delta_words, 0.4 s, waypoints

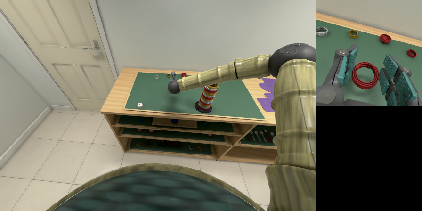R 136 586 784, 16 47 87, 98 0 -18, 51. Base. Camera 688, 0 74 67, 100 0 0

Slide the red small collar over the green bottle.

R right 53 up 130 near 50 ccw 6 close 2 B500500500
